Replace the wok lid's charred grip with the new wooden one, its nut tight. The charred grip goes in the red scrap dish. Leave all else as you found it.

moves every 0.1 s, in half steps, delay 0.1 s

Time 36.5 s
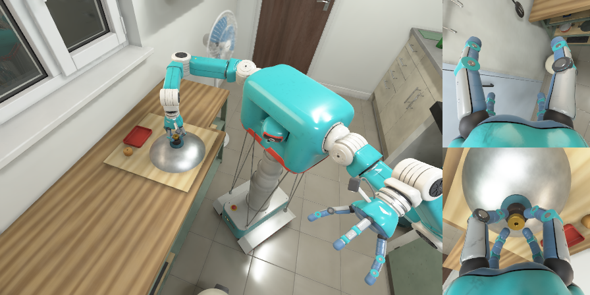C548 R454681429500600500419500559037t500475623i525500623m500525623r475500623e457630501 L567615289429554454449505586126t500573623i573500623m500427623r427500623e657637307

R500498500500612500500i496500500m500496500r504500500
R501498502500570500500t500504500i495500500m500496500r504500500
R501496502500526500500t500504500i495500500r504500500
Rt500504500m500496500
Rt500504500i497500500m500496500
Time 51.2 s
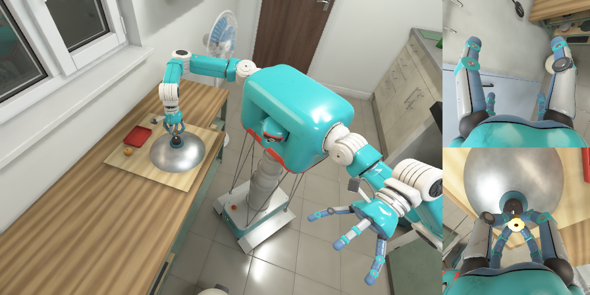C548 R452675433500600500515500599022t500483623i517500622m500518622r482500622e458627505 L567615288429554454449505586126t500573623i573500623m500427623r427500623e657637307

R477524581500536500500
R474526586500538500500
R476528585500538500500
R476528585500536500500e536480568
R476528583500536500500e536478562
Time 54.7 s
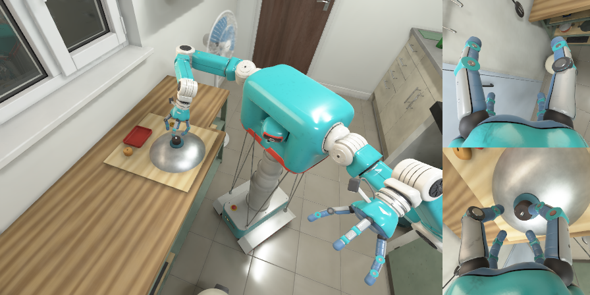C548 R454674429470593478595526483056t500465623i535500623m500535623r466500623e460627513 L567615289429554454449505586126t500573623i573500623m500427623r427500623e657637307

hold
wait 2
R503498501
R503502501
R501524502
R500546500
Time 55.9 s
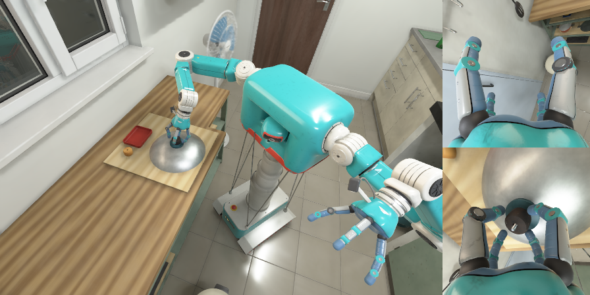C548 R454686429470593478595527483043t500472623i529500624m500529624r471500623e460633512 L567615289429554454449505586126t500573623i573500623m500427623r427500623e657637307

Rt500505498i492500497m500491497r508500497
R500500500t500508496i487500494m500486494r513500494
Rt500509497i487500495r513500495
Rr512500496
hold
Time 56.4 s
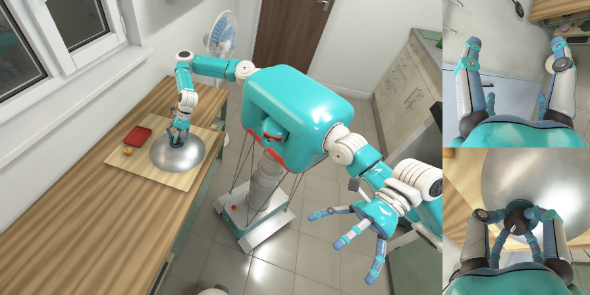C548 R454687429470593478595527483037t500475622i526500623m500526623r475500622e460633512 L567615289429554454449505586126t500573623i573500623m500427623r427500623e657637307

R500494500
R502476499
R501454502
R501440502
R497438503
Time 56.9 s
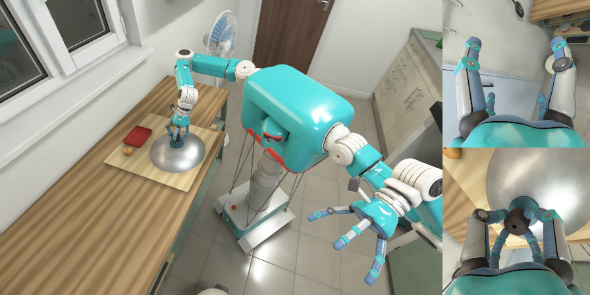C548 R454680429470593478595527483037t500475622i526500623m500526623r475500622e460631513 L567615289429554454449505586126t500573623i573500623m500427623r427500623e657637307

R477452507500504500500
R453472517500510500500
R432496523499512498500
R417514530499514498500
R410522533500516500500
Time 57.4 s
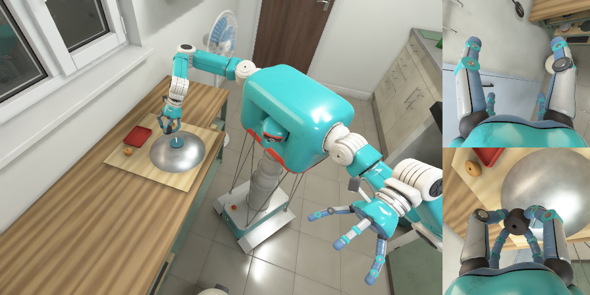C548 R440674434469593480593526475037t500475622i526500623m500526623r475500622e461626517 L567615289429554454449505586126t500573623i573500623m500427623r427500623e657637307

R408524533501516502500
R410522533501516502500
R410522533500516500500
R409522531500516500500
R411524530501516502500
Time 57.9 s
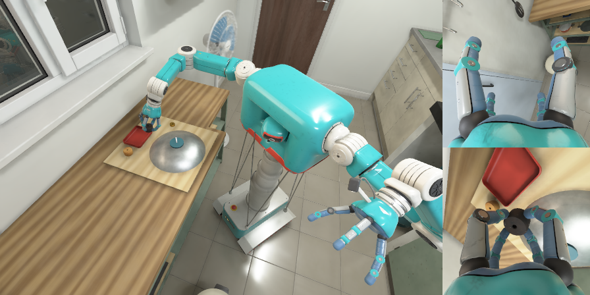C548 R415681443467593485588526461037t500475622i526500623m500526623r475500622e461630517 L567615289429554454449505586126t500573623i573500623m500427623r427500623e657637307

R415532531499516503500
R427540527499516503500
R453542519
R479538507
R495524504
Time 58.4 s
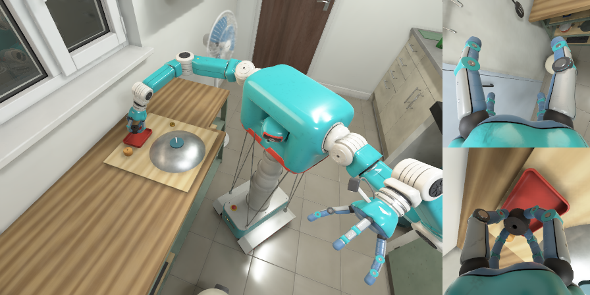C548 R399692448464593489584526452037t500475622i526500623m500526623r475500622e460636513 L567615289429554454449505586126t500573623i573500623m500427623r427500623e657637307

R501510502
hold
hold
hold
R500512500
R498528501e498508494
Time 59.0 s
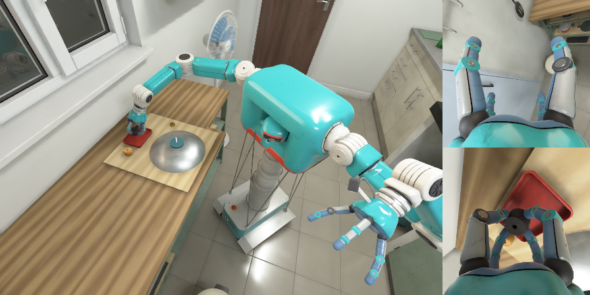C548 R398693448464593489584527452037t500475622i526500623m500526623r475500622e460637513 L567615289429554454449505586126t500573623i573500623m500427623r427500623e657637307

R498532501
R498522501t500506498i491499497m500490497r508499497
R500514500t500502499i497500499m500497499r503500499
R500506500t500499500i501500500m500501500r499500500
Rt500498500i502500500m500502500r498500500
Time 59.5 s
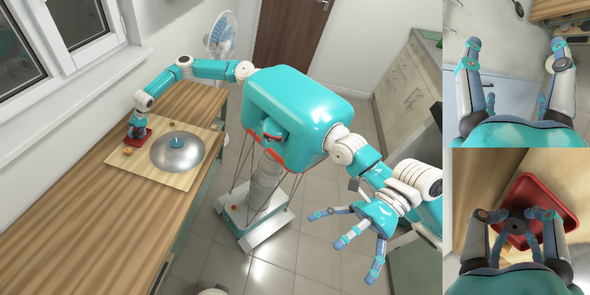C548 R398700448464593489584527452039t500474623i526500623m500526623r474500622e460639512 L567615289429554454449505586126t500573623i573500623m500427623r427500623e657637307

Rt500497500i503500500m500503500r497500500
Rt500496500i504500500m500504500r496500500
Rt500495500i505500500m500505500r495500500
Rt500496500
R500494500i503500500m500503500r497500500
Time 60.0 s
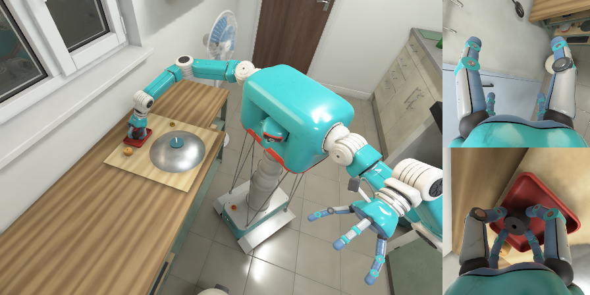C548 R398701448464593489584527452049t500469623i531500623m500531623r469500623e460639512 L567615289429554454449505586126t500573623i573500623m500427623r427500623e657637307

R500468500t500498500
R501442496500502500500
R501436483499510498500
R501446468501520497500
R501464456501528497500
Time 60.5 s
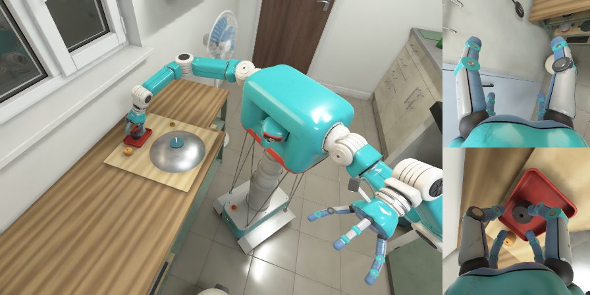C548 R398690446464593490581526448054t500466623i533500623m500533623r467500623e459635508 L567615289429554454449505586126t500573623i573500623m500427623r427500623e657637307

R501480449501534497500
R498490448501536497500
R499494444499536498500
R501494443500536500500
R499494444500536500500
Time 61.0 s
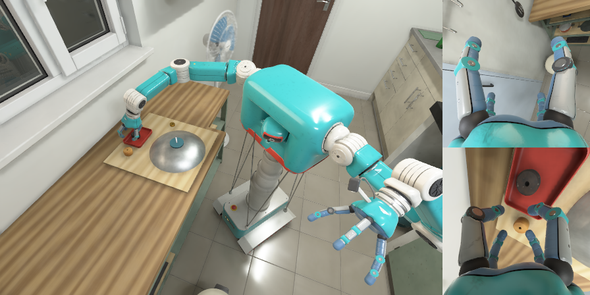C548 R398686432465594502562524425054t500466623i533500623m500533623r467500623e456635489 L567615289429554454449505586126t500573623i573500623m500427623r427500623e657637307

R499498450501536502500
R499506456501532502500
R499518469501520502500
R498528482501508502500
R498524494500502500500
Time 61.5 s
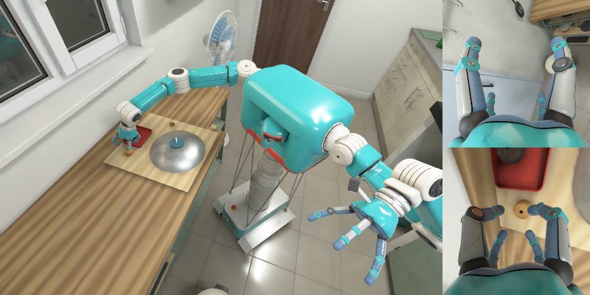C548 R397689420466593512540525412054t500466623i533500623m500533623r467500623e457638473 L567615288429554454449505586126t500573623i573500623m500427623r427500623e657637307

R500512500
hold
hold
hold
R497516505
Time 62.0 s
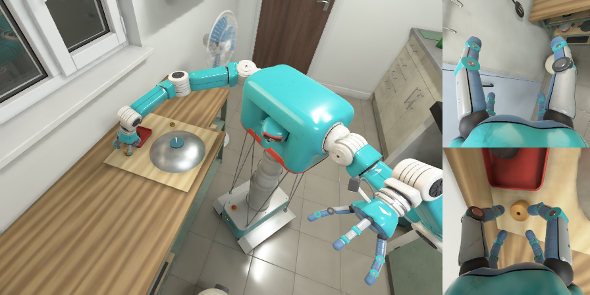C548 R397692420466593512539525412054t500466623i533500623m500533623r467500623e458639472 L567615289429554454449505586126t500573623i573500623m500427623r427500623e657637307

R494536508
R496542508
R499536503t500503500i496500500m500496500r503500500
R502522499t500511500i489500500m500488500r511500500
R503508501i489500500
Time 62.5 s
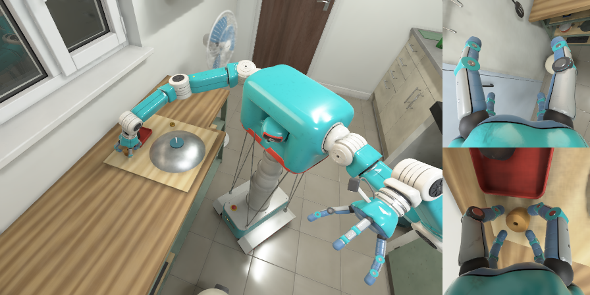C548 R396701421466593512540525412051t500468623i532500623m500532623r468500623e458643471 L567615289429554454449505586126t500573623i573500623m500427623r427500623e657637307

R501500502t500504500i498500500m500498500r502500500
Rt500503499i494500498m500494498r505500498
Rt500506497i489500496m500489495r511500496
Rt500508497i487500495m500486495r513500495
Rm500487495
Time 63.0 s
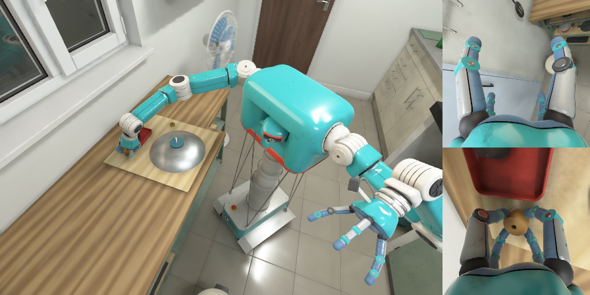C548 R396702421466593512540525412038t500474623i526500623m500526623r474500623e459644471 L567615289429554454449505586126t500573623i573500623m500427623r427500623e657637307

hold
R501492502
R503466501
R507434502e492462515
R528414504500498500500
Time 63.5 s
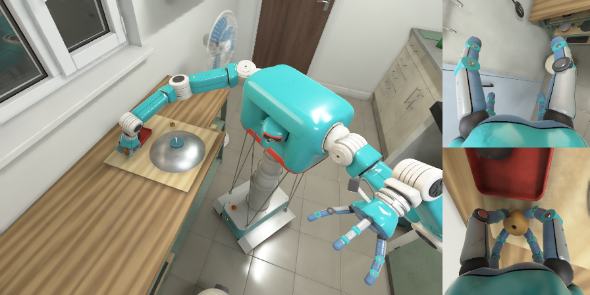C548 R396697421466593512540525412037t500474623i525500623m500525623r474500622e458640473 L567615289429554454449505586126t500573623i573500623m500427623r427500623e657637307

R552410507500496500500
R577428512499494498500
R597448514499492498500
R605464515501490496500
R607468515501490496500
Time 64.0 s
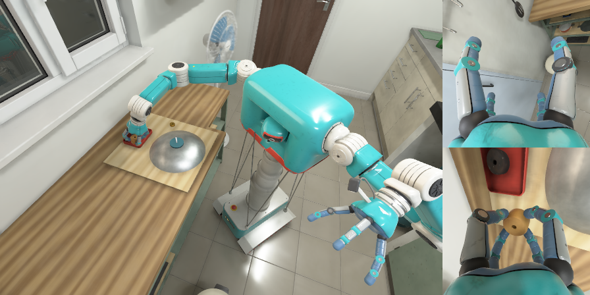C548 R412680423466594510544525413037t500474623i525500623m500525623r474500622e456633486 L567615289429554454449505586126t500573623i573500623m500427623r427500623e657637307

R610470516499490496500
R612472515499490496500e502484533
R609472514501490497500e501478525
R605474513501490497500e502468514
R585494511e501478510
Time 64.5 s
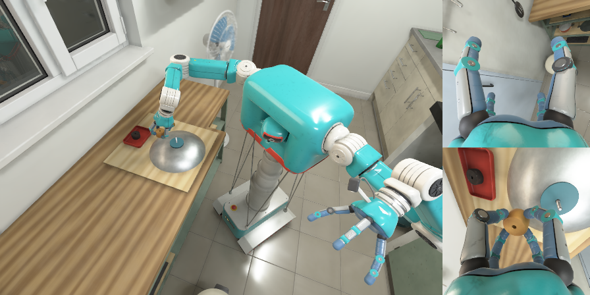C548 R443672427467594506553524419037t500474623i525500623m500525623r474500622e456627496 L567615289429554454449505586126t500573623i573500623m500427623r427500623e657637307

R561516508499496496500
R530522503
R509516501
R503510501
R502504499
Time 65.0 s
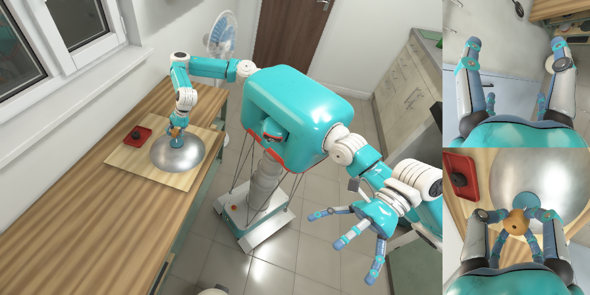C548 R454675429468595505556523420037t500474623i525500623m500525623r474500622e456628497 L567615289429554454449505586126t500573623i573500623m500427623r427500623e657637307

hold
hold
hold
R503498501
R503500501
R503504501
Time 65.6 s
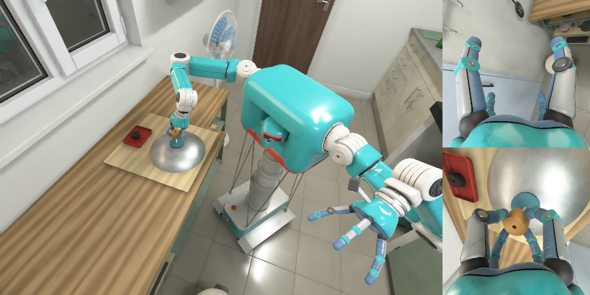C548 R454676429469595505556522420037t500474623i525500623m500525623r474500622e456628497 L567615289429554454449505586126t500573623i573500623m500427623r427500623e657637307

R503506501
R502506499
R502506499
R500506500
hold
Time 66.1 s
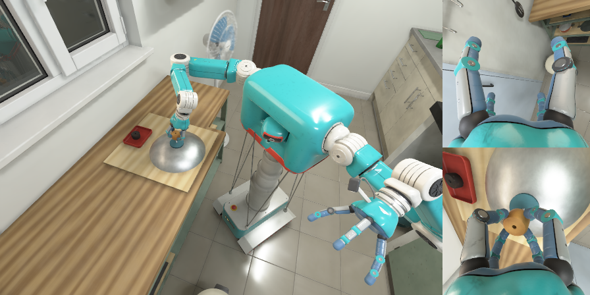C548 R454679429469595505556523420037t500474623i525500623m500525623r474500622e456629497 L567615289429554454449505586126t500573623i573500623m500427623r427500623e657637307

hold
hold
R503508501
R503520501
R502524499
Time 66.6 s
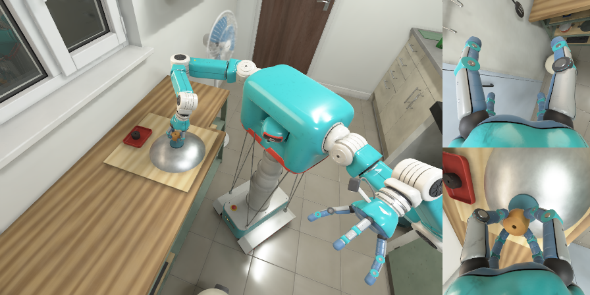C548 R454680429469595505556522420037t500474623i525500623m500525623r474500622e456630497 L567615289429554454449505586126t500573623i573500623m500427623r427500623e657637307

R500524500
R501522502
R501518502t500506498i491499497m500491497r508499498
R500510500t500502499i497500499m500497499r503500499
R502504499t500499500i501500500m500501500r499500500
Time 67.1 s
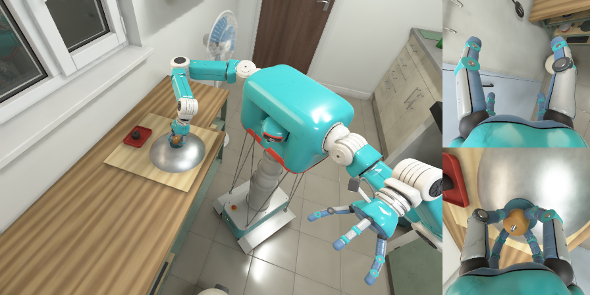C548 R454687428468595505556522420038t500474623i525500623m500525623r474500623e456634497 L567615289429554454449505586126t500573623i573500623m500427623r427500623e657637307

Rt500498500i502500500m500502500r498500500
Rt500497500i503500500m500503500r497500500
Rt500496500i504500500m500504500r496500500
R501498502
Ri504500500m500504500
Rt500498500r498500500
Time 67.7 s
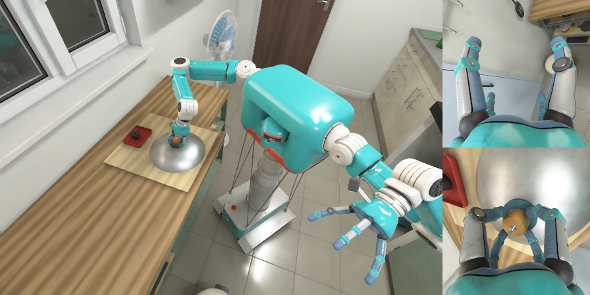C548 R454687429468595505556522420048t500469623i530500623m500530623r469500623e456634497 L567615289429554454449505586126t500573623i573500623m500427623r427500623e657637307

R500482500
R500454500
R500432506500498500500
R497426518501492497500
R490450535504484492500t500501500i497500500m500497500r503500500
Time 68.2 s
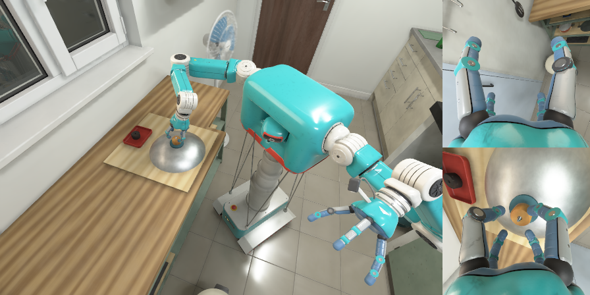C548 R454677429469595504557522421051t500467623i532500623m500532623r468500623e456630497 L567615288429554454449505586126t500573623i573500623m500427623r427500623e657637307

R485488551507476487500t500505499i492500498m500492498r508500498
R482514562506470486500t500501500i499500500m500498500r501500500
R479522567506468486500t500504500i494500499m500494499r506500499
R479522567506468486500t500499501i500500501m500500501r499500501
R479524567504468486500t500504499i494500499m500495499r505500499
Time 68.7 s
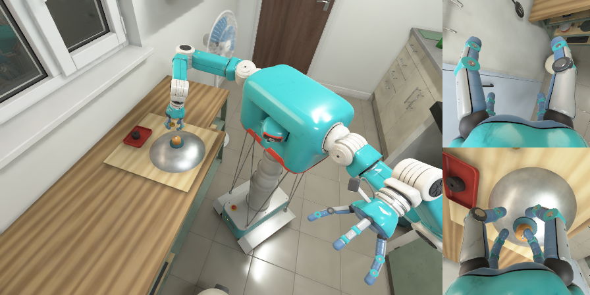C548 R449677444479598503577518439042t500471623i527500622m500527622r473500622e460626513 L567615289429554454449505586126t500573623i573500623m500427623r427500623e657637307

R479524567504468486500t500501500i500500501m500500501r500500501
R479522567502466487500t500504499i495500499m500495499r505500499
R479522567502466485500t500499501i500500501m500500501r499500501
R479524567500468485500t500503499i495500498m500495498r505500498
R480528563500468487500t500499500i500500501m500501500r500500501
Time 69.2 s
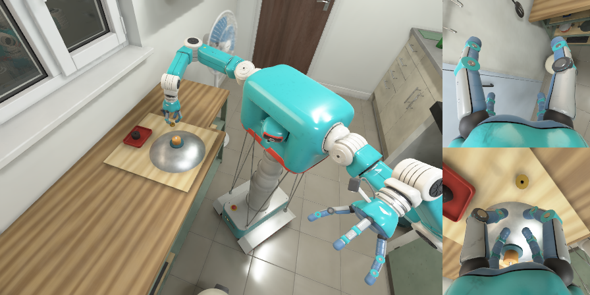C548 R443685464493600501595506468037t500473623i524500622m500524622r476500622e470623532 L567615289429554454449505586126t500573623i573500623m500427623r427500623e657637307

R482532556500468487500t500504499i495500499m500495499r505500499
R486536542499476490500t500499501i501500501m500501501r499500501
R493540525499488496500t500500501i504500501m500504501r497500501
R498534513i505500501m500505501
R499520504
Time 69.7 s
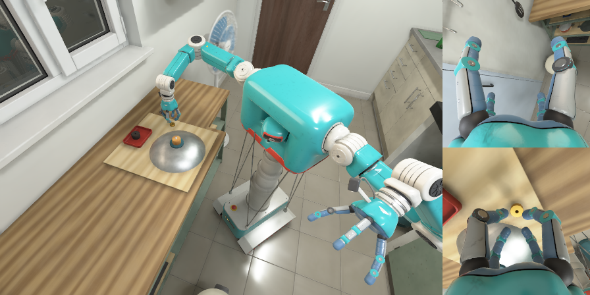C548 R440695474500600500599500485037t500474623i525500623m500525623r475500623e473624536 L567615289429554454449505586126t500573623i573500623m500427623r427500623e657637307

R500506500
hold
hold
R501512502e496502495
R501528502e497504497
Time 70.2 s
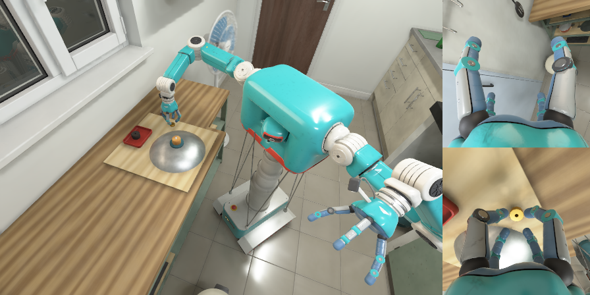C548 R440696474500600500599500485039t500474623i526500623m500526623r474500623e473625536 L567615289429554454449505586126t500573623i573500623m500427623r427500623e657637307

R498530501
R498524501t500504500i496500500m500497500r504500500
R500514500t500510500i490500500m500490500r505500500
R503506501t500505500i495500500r505500500
R501502502t500505500i495500500m500495500r505500500
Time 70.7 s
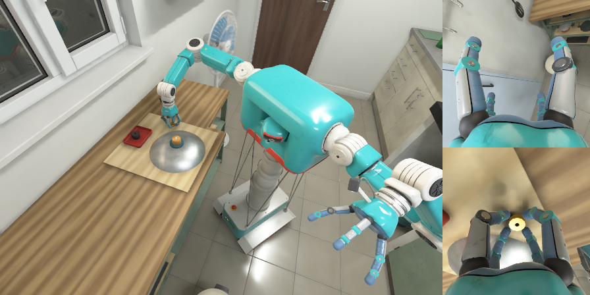C548 R440703474500600500599500485029t500480623i521500623m500522623r477500623e472627535 L567615289429554454449505586126t500573623i573500623m500427623r427500623e656637307

Rt500500499i499500500m500502500r505500500
Rt500503499i496500499m500495498r503500499
Rt500508497i488500495m500486494r511500495
Rt500511495i483500492m500480491r516500492
Ri484500492m500482492
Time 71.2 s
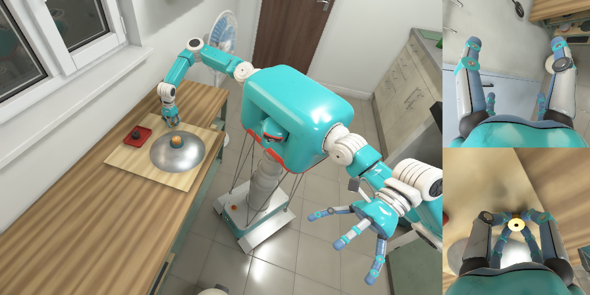C548 R440703474500600500599500485023t500482623i518500623m500519623r481500623e472627535 L567615289429554454449505586126t500573623i573500623m500427623r427500623e656637307

R502492499t500510495
R502466499m500484492
R501438496
R507420481500494500500
R511418467500488500500
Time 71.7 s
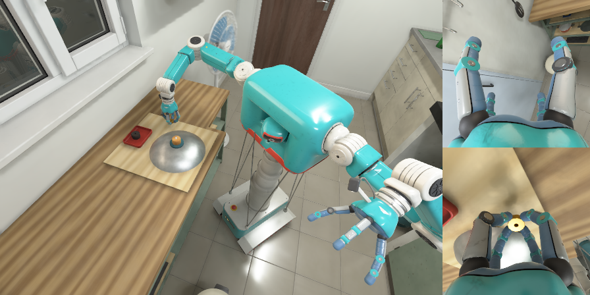C548 R440695473500600500599500486023t500482622i518500623m500518623r481500623e472624536 L567615289429554454449505586126t500573623i573500623m500427623r427500623e656637307

R513432454500478500500t500511494i483500491m500482490r516500491
R519452446500468500500t500513493i481500489m500480489r519500490
R520464437500464500500t500514493i479500488m500478488r520500489
R522470430500462500500
R523472426500462500500
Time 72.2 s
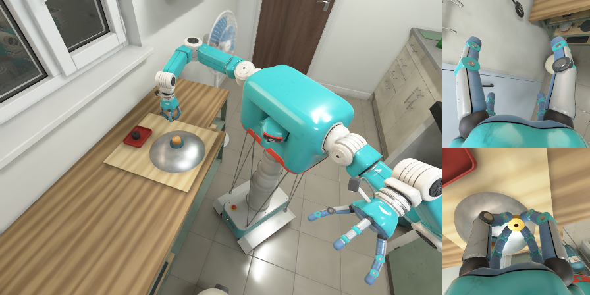C548 R444681459500600500599500511022t500482622i518500622m500518622r482500622e468623529 L567615289429554454449505586126t500573623i573500623m500427623r427500623e656637307

R523474426500464500500
R523474426500464500500
R523474426500462500500e473502435
R523474426500462500500e477498434
R522478430498466501500
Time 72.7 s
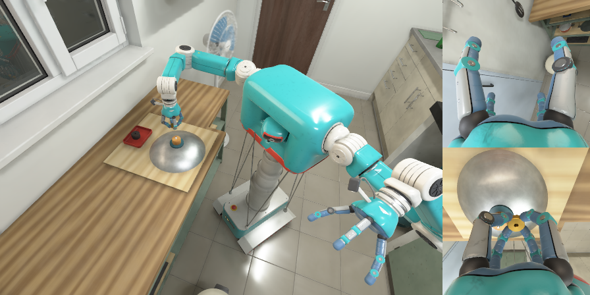C548 R451674437500600500588500548022t500482622i518500622m500518622r482500622e459625508 L567615289429554454449505586126t500573623i573500623m500427623r427500623e657637307

R517498448498474501500
R511518469500484500500
R504522486
R501516497500498500500
R502508499
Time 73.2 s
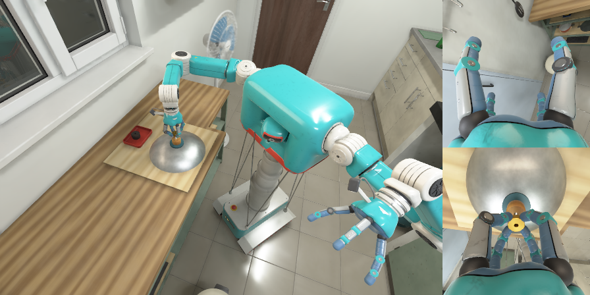C548 R453677429500600500581500559022t500482622i518500622m500518622r482500622e457628501 L567615289429554454449505586126t500573623i573500623m500427623r427500623e657637307

R503504501
Rt500512494i483500490m500481490r517500491
Rt500509496i486500493m500484493r514500494
hold
hold
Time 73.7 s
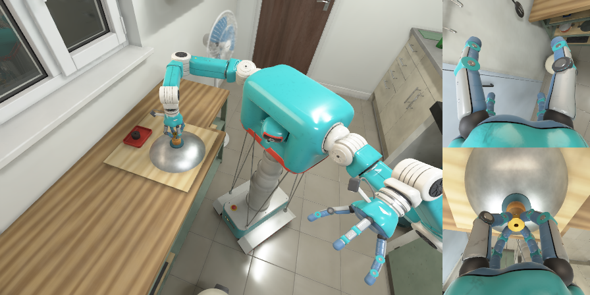C548 R454678429500600500580500560023t500482622i518500622m500518623r481500623e457629501 L567615289429554454449505586126t500573623i573500623m500427623r427500623e656637307

Rm500484492r514501493
R501500502
R501504502
R501506502
R501508502
R501508502
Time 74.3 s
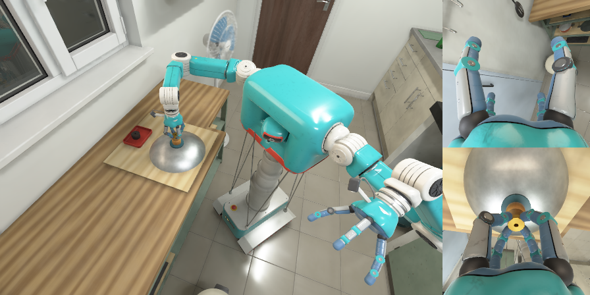C548 R454679429500600500580500560023t500482622i518500622m500518623r481500622e457630501 L567615289429554454449505586126t500573623i573500623m500427623r427500623e656637307

R501508502
R500508500
hold
R501496502t500512494i482501491m500481490r517501491
hold
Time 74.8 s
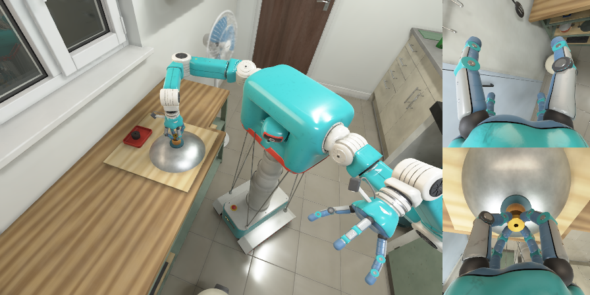C548 R454681429500600500580500560022t500482622i518500622m500518623r482500622e457630501 L567615289429554454449505586126t500573623i573500623m500427623r427500623e656637307

hold
hold
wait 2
R500500500500548500500t500510495i486500493m500484492r514500493
R500502500500596500500
R500502500500614500500i485500493m500483492r515500493
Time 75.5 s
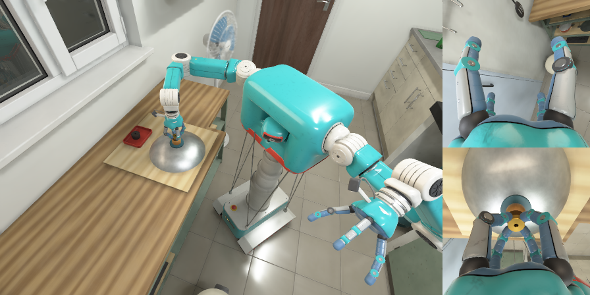C548 R454681429500600500592500539022t500482622i518500622m500518623r482500622e457630501 L567615289429554454449505586126t500573623i573500623m500427623r427500623e656637307

R500504500500616500500t500512494i483500491m500481490r517500491
R500506500500616500500t500513494i480500490m500479489r519500490
R500506500500614500500t500514493i479500489m500478488r520500489e500500500
R500506500499614498500
R500506500499616498500
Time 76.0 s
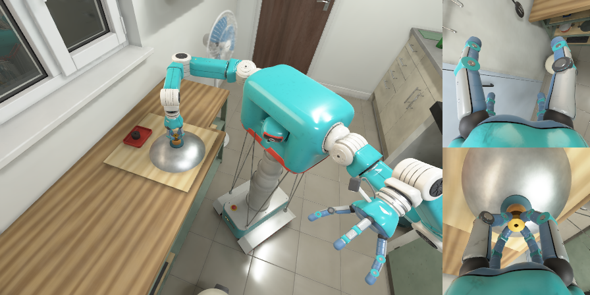C548 R454681429500600500572500430022t500482622i518500622m500518622r482500622e457631501 L567615289429554454449505586126t500573623i573500623m500427623r427500623e657637307

R500506500501616497500
R500506500502616499500
R500506500502616499500
R500506500500616500500e500500500
R500506500500614500500
